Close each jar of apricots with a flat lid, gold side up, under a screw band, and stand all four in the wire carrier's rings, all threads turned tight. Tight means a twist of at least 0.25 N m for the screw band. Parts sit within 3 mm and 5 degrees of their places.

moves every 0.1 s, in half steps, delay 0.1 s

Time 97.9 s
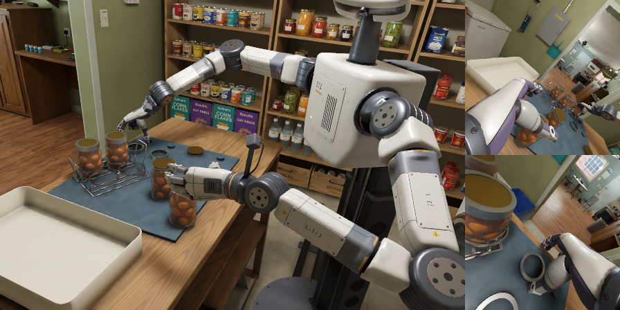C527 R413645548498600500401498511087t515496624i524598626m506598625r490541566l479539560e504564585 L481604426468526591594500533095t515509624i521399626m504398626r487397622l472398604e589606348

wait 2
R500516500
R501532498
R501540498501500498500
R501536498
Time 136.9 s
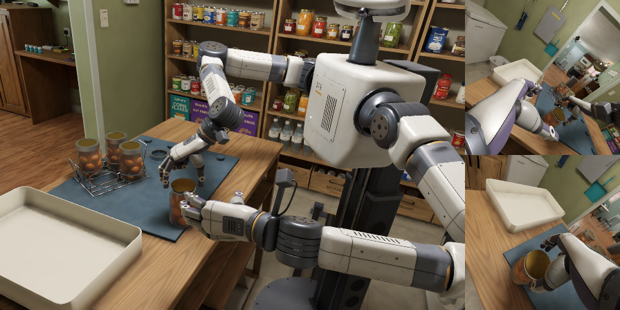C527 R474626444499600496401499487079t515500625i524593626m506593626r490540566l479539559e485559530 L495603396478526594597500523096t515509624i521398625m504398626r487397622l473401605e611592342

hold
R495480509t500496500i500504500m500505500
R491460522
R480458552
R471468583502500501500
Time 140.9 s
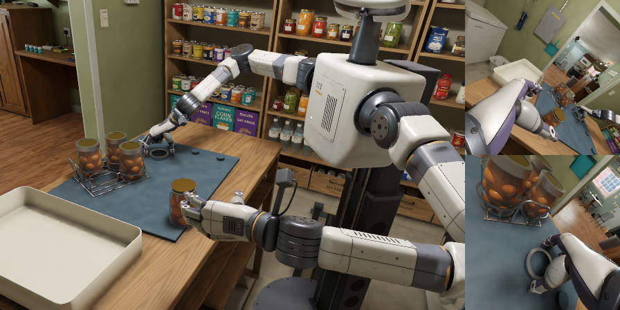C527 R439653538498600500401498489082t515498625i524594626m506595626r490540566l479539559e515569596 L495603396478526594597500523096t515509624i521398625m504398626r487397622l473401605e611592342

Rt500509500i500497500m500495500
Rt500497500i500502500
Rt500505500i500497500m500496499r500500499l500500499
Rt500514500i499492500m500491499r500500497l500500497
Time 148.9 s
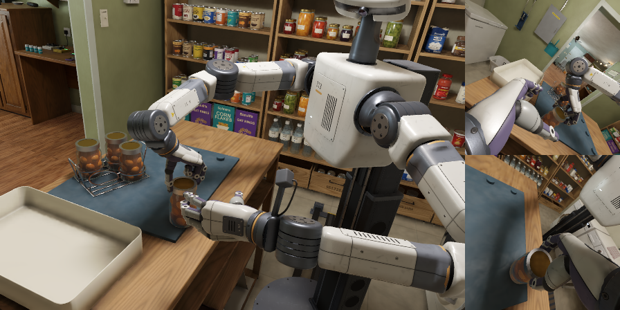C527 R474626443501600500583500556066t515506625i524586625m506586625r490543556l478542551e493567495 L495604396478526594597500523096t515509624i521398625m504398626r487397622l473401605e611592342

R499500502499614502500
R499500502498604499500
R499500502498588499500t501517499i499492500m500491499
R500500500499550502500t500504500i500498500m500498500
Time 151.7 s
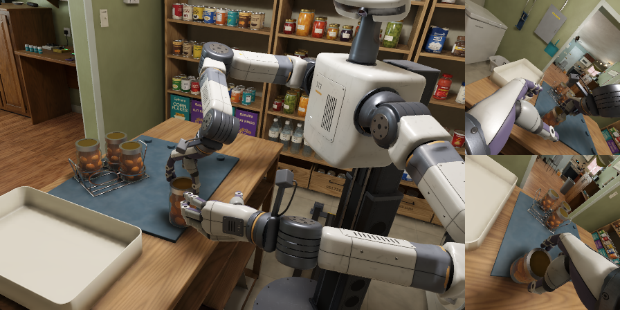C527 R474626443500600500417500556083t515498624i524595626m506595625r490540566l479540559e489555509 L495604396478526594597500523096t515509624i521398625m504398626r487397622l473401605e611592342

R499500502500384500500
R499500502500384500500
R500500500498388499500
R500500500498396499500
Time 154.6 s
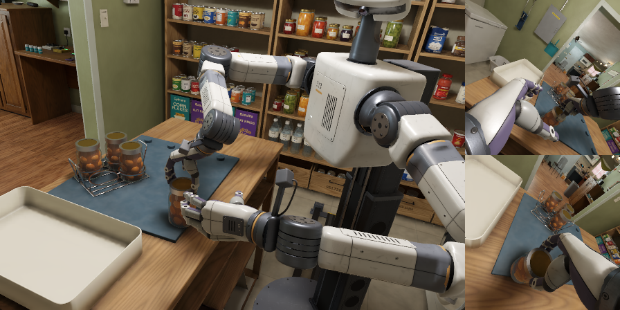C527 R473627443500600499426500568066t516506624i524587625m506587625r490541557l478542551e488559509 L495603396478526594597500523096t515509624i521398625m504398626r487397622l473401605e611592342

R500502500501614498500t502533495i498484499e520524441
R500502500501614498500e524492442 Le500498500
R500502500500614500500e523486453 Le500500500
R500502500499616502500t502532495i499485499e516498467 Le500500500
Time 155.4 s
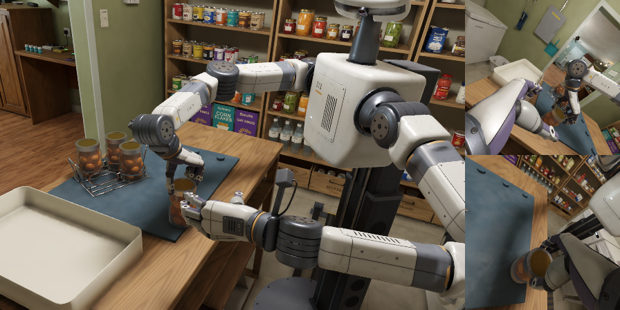C527 R474627443499600500573500568065t516507624i524587625m506587625r490543556l478542551e494567492 L495603396478526594597500523096t515509624i521398625m504398626r487397622l473401605e611592342

R499504502500606500500
R499502502500592500500t502529496
R500502500498556499500i498487500e482496553
R500502500498522499500m500485498
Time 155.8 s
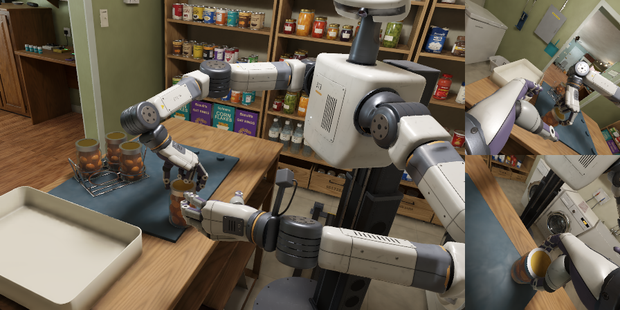C527 R474627443500600501600500504065t513507624i524587625m506587625r490543556l478542551e489568504 L495603396478526594597500523096t515509624i521398625m504398626r487397622l473401605e611592342

R500502500t505528497
hold
R500500500500500500500t504531496i499486499m500484497
R499488502
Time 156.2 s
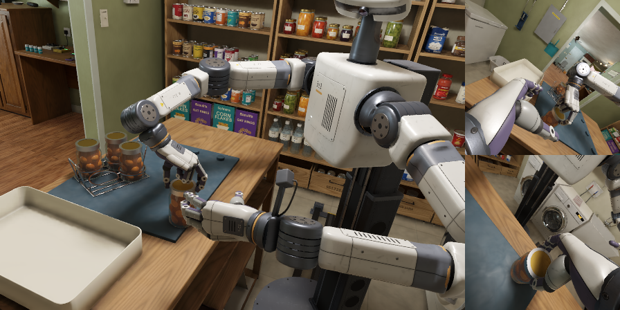C527 R474627443500600500600500500066t515506624i524587626m506587625r490543556l478542551e488567507 L495603396478526594597500523096t515509624i521398625m504398626r487397622l473401605e611592342

R499476502500494500500
R500476500500464500500
R501484498499428502500
R503488497499402502500
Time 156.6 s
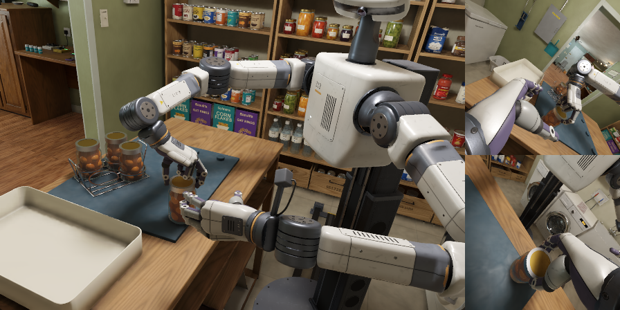C527 R473625444500600500599500517065t516506624i524587626m506586625r490543556l478542551e489566505 L495603396478526594597500523096t515509624i521398625m504398626r487397622l473401605e611592342

R502488499500390500500
R502492501502384501500
R501494502502384501500t500531496
R499494502502382501500
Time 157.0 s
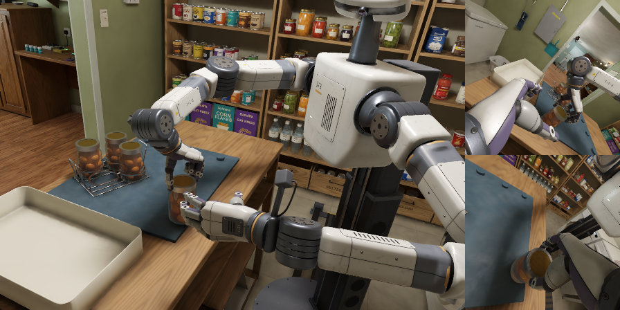C527 R473624443500600499550501587065t516506624i524587626m506586625r490543556l478542551e494562492 L495604396478526594597500523096t515509624i521398625m504398626r487397622l473401605e611592342

R500494500500386500500e492486514
R502494501500394500500e484498533
R499490502500408500500e482500538 L497500503
R493474504500440500500 L483498516
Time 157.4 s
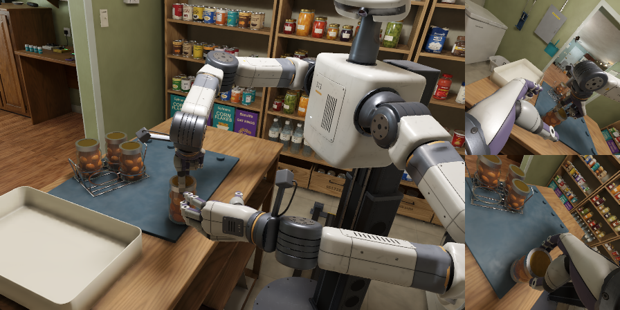C527 R473624443500600500483500599065t516506624i524587626m506586625r490543556l478542551e493560495 L495604396478526594597500523096t515509624i521398625m504398626r487397622l473401605e611592342

R483454507500470500500 L463498526
R463444518499476502500 L440500540e433538507
R444444527500470500500e492448539 L421500553e410548514
R431450533500464500500e494442546 L411498565
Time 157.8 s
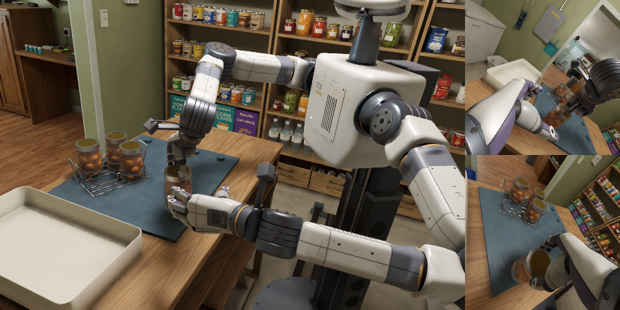C527 R468616446500600500457500590065t515506624i524587626m506586625r490543556l478542551e491555502 L486604402478525594597500522096t515509624i521398625m504398626r487397622l473401605e602596343

R429456533500462500500e496450547 L407496566
R432462532499460502500e494466548 L409496564
R432464532499460502500e494472555 L410496562
R432464532500460500500 L410498562
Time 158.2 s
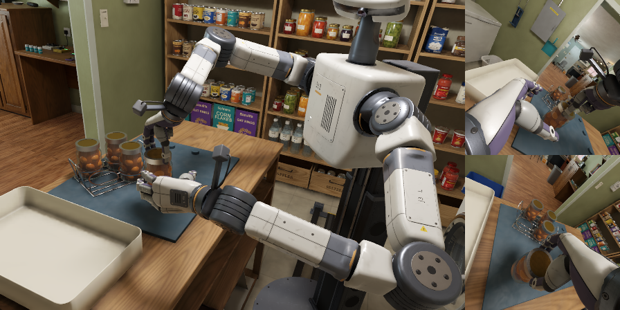C527 R453608452500600500434500575065t515506624i524587626m506586625r490543556l478542551e490546511 L467603416479525594598500522096t515509624i521398625m504398626r487397622l473401605e581604347

R432464532500462500500 L407500564
R432464532499462502500e494496555 L410498562
R431464533499460502500 L410498562
R434466532500460500500 L410498562
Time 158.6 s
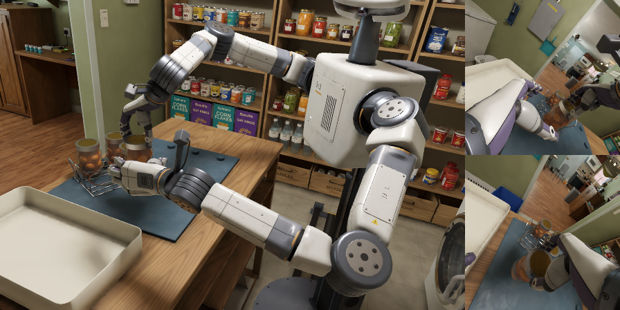C527 R439602459500600500415500553065t515506624i524587626m506586625r490543556l478542551e488543522 L447603429479526594598500522096t515509624i521398625m504398626r487397622l473401605e559607357

R432462532499460502500 L409500564
R434464530499462502500 L418500565
R437466529499464502500 L427506570
R449472524500470500500 L443510570
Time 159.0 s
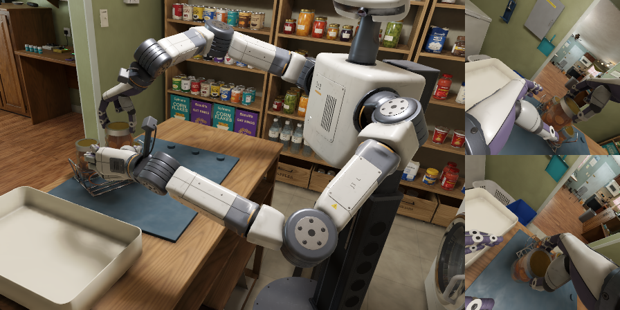C527 R424596465500600500404500528065t515506624i524587626m506586625r490543556l478542551e488543532 L429603443479526594598500522096t515509624i521398625m504398626r487397622l473401605e541607372

R463478518500476500500 L459514571
R483486509i498485499m501483497 L472518571e466496550
L480518573
L487516565
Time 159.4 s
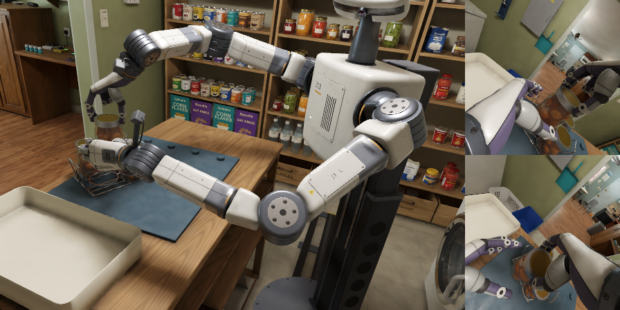C527 R417593469501600500401501514065t515506624i524587626m506586625r490543556l478542551e488543536 L420607460478526594597500522096t515509624i521398625m504398626r487397622l473401605e529606388

L490514553e482494532
Rt501532495 L493508531e489490515
hold
hold
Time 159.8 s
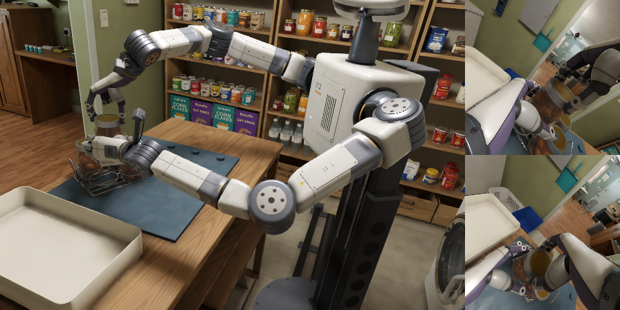C527 R417593469500600500401500514065t515506624i524587626m506587625r490543556l478542551e488543536 L418609468478526594597500523096t515509624i521398625m504398626r487397622l473401605e527605392

R502492499
hold
hold
hold
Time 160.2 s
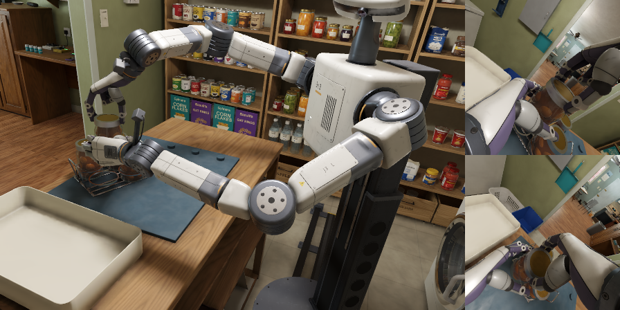C527 R417593469500600500401500514065t515507624i524587626m506587625r490543556l478542551e488543536 L418609468478526594597500523096t515509624i521398625m504398626r487397622l473401605e527605392

hold
R504494499t501531496m501484497
hold
R504494499
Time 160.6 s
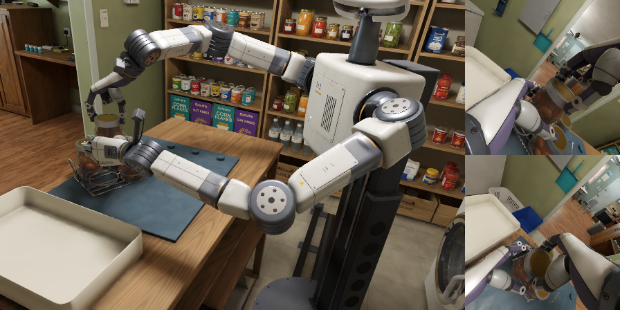C527 R418593469500600500401500514066t515506625i524587626m507587625r490543556l478542551e488543536 L418609468478526594597500523096t515509624i521398625m504398626r487397622l473401605e527605392

hold
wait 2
L501498502t500496501i500502501r500504500l500499500
L499498504t500486503i500507502m500503500r500506500l500501501
Lt500489500i500511500m500510500r500510500l500510504
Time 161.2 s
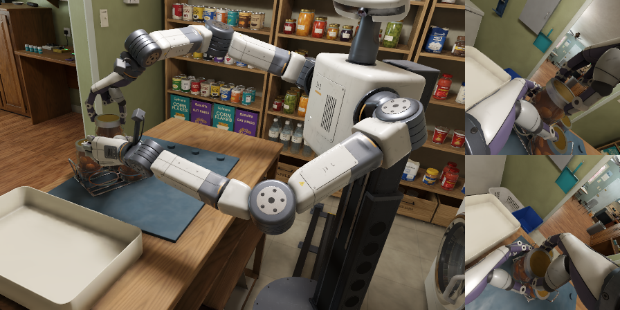C527 R418593469500600500401500514066t515506625i524587626m507587625r490543556l478542551e488543536 L418609468478526594597500523095t515508624i521398625m504398626r487398622l473401605e527605392

Lt500492499i500510499m500511500r500512500
Lt500509498i500506498m500511500r500511500l500505502
R502494501500498500500 Lt500499500i500498500m500501500r500501500l500497499
Rt502532495m500484497 Lt501481501i500505502m500502500r500501500
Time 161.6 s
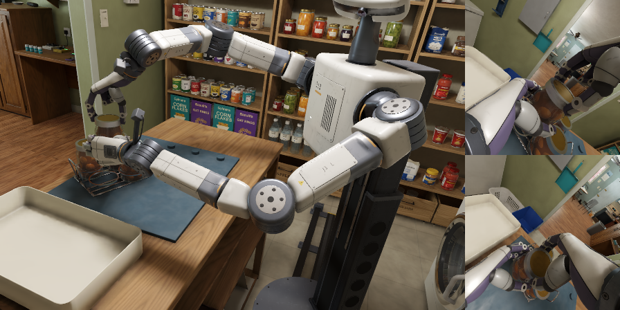C527 R418593468501600500401501514066t515506625i524586626m507587625r490543556l478542551e488543536 L418609468478526594597500523075t515500625i521410625m504409626r487410622l473412610e526605393

Lt502462498i500514501m500506499r500499500
R502494501t503532495m500483497 Lt502460494i499520499m500511499r500506500l500501500
R502494499500504500500 Li499520499m500512499
R504494499500524500500 Li499521499m500513499l499502501
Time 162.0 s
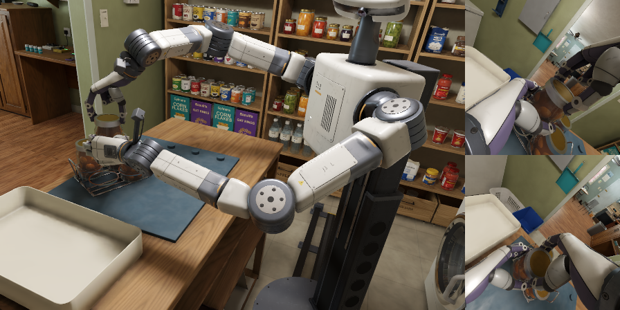C527 R418592469500600500401500513065t515507624i524587626m507587625r490543556l478542551e488543536 L418609468478526594597500523070t515494625i521409626m504408625r487409622l473408608e526605393

R504494501500542500500t502529496i497486499m500484497 Lr501507500
R502494501499534502500t504527497i497487499
R502494501t508526497m499484497 Lt503463494
Rt511526497i497488499m498485497
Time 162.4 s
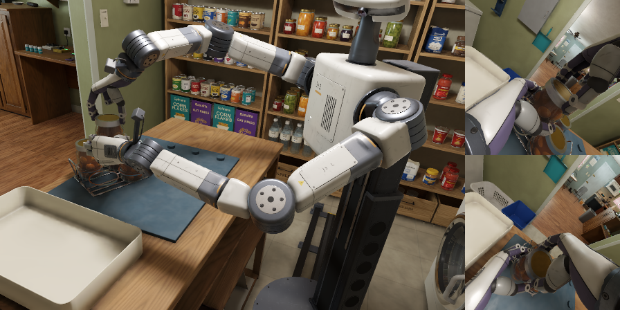C527 R418592468500600500405500532065t509507624i525586626m508587626r490543556l478542551e488543531 L418609468479526594598500522070t514494625i521410626m504409625r487409622l472410609e526605393

Rt512528497m498484497
hold
Rt512529497
Ri497487500 L497500497
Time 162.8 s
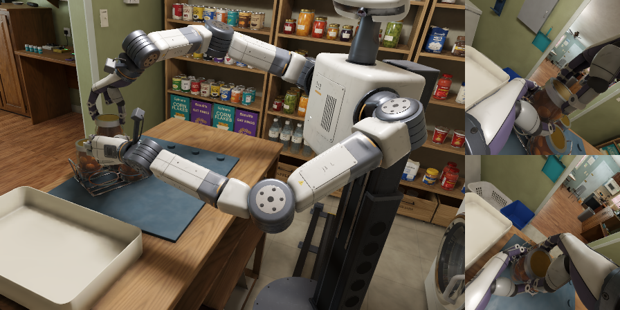C527 R418592469500600499405500533066t511506624i524586625m508587625r490543556l478542551e488543531 L418609468480526594598500521070t514494625i521410626m504409625r488409622l472410609e526605393

L497500497
hold
R502494501t512532495i497484499m498482496
Rt512535494i497483499m498481496
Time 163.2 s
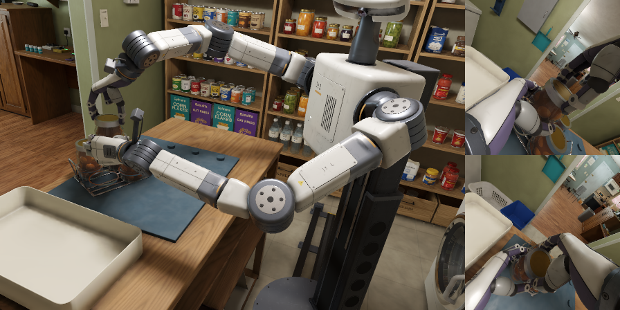C527 R418592469500600500405500532066t512507624i524587626m508587625r490543556l478542551e488543531 L418609468480526595598500521070t514494625i521410626m504409626r488409622l472410609e526605393

Rt512536494
Rt512536494 Lt502481499i500510500m500506499r500504500
Rm498481496 Lt500501500i500501500m500501500r500501500
Rt512535494 Lt500502500i500498500m500498500r500498500l500498499
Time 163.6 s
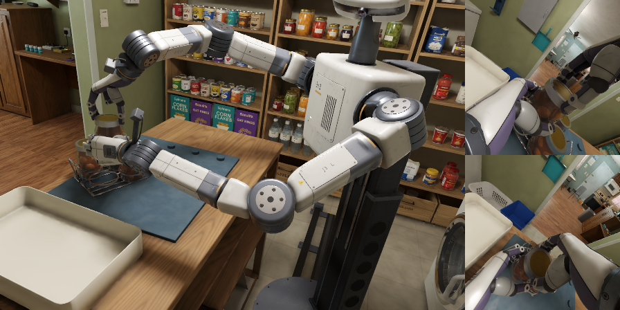C527 R418592469500600500405500532065t513507624i523587626m507587625r490543556l478542551e488543531 L418609468480526595598500521070t514494625i521410626m504409625r487409622l472410609e526605393

Lt500504500i500495500m500496500r500496500l500496499
Rt502535494m500485496 Lt501506500i500493500m500493500r500493500l500492497
Rt496533495i500484499m500486497 Lt501507500i500494500m500496500
R502494499500502500500t494531496i501485499m501488497 Lt501504500i500499500r500497500
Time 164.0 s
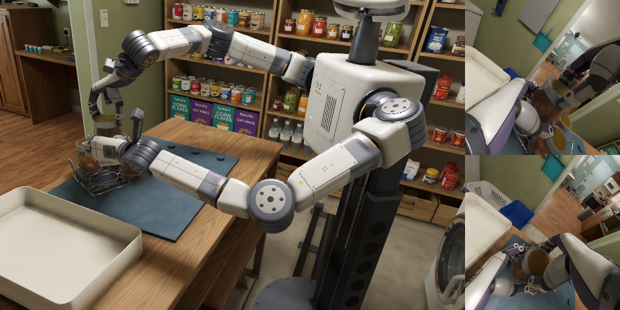C527 R418592469500600500406500534065t525506624i521587626m505584625r490543556l478542551e488543531 L417609468478526594597500522080t514500625i521405626m504405626r487405622l472407608e526605393

Rt493529496i501486499
Rt495527497m501488498 L503496489t500505500i500496500m500495500r500495500l500496498
Rt497526497i500486500 L509490469l500496498
R499494504500496500500i500487500 L517484443
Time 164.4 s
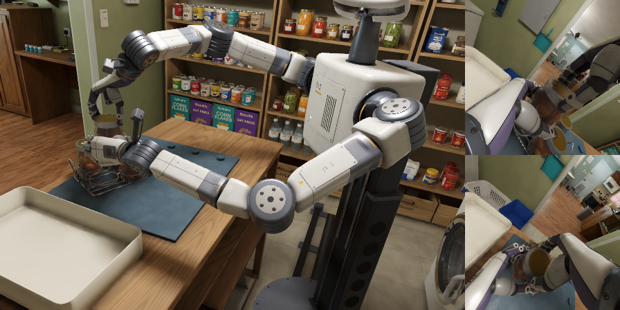C527 R418592469500600500406500534066t518506625i522587626m506586625r490543556l478542551e488543530 L417609467478526594597500523088t515505625i521402626m504402626r487401622l472402605e526605393

R491494508500490500500t500529496i500486499m500485497 L526476420
R481494515500484500500t500533495i499483499m500483497 L541476412500498500500
R472494523500478500500t500535494m500482496 L562478419500496500500e558498413
R468494528500472500500 L583488433500496500500e572500409
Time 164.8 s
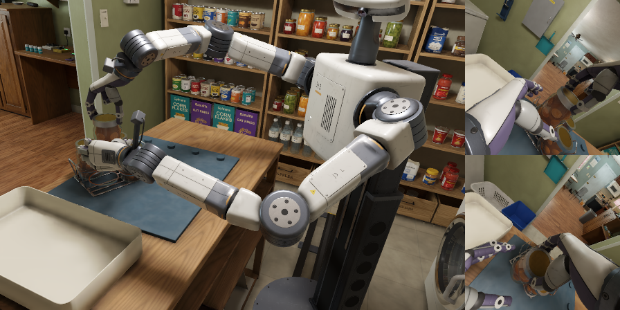C527 R415593470500600500404501528065t517506625i523587626m506586625r490543556l478542551e488543532 L422605453477526594597500524095t515509624i521398625m504398626r487397622l472399604e533605381

R468492530499470502500t500534494 L601494451500494500500
R472492525499474502500 L609498466500494500500
R477492520499480502500 L611498471502494501500
R486494510500488500500t501532495i500484499m499483496 L611500473502494501500
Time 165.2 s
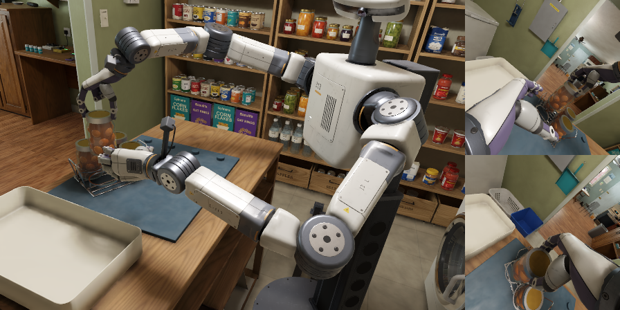C527 R408592476500600500400500509065t515507624i523587626m507586625r490543556l478542551e487545538 L441603441473526593596500528095t515509624i521398625m504398626r487397622l472399604e549607364

R494494505t501530496i500485499m499484497 L611500471500494500500
Rt501529496i499486499m500485497 L609500471500494500500
Rt501528496 L605500471500494500500
Ri499487499m500486497 L592500478502494501500
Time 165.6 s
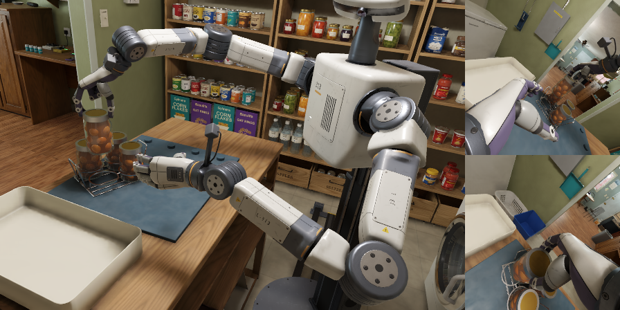C527 R406593477501600500400501504065t515506625i523587626m506586625r490543556l478542551e487546539 L463603435468526591594500533095t515509624i521398625m504398626r487397622l472399604e570612355

Rt501527497 L574500483502496501500
L549500490500498500500
Rt500526497m499487497 L523500494
Rt501529496m499485497
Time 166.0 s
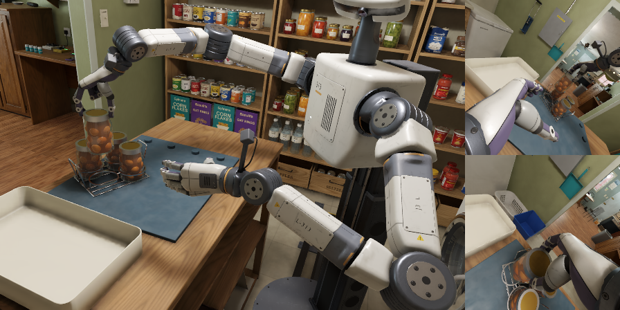C527 R407592477500600500400500504066t515506625i523587625m507586625r490543556l478542551e487546539 L479603431464526590593500537095t515509624i521398625m504398626r487397622l472399604e586611351

hold
Rt501531496i500486500
hold
hold
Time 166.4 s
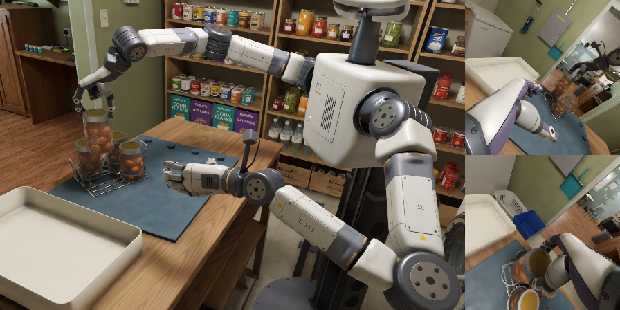C527 R406593477500600500400500504066t515506624i523587626m506586625r490543556l478542551e487546539 L479604431465526590593500537095t515509624i521398625m504398626r487397622l472399604e586611351

Rt501532495i499485499m500484497 L504500501
Rt501534495i499484499m500483497
R502494501m500483496
L504498501
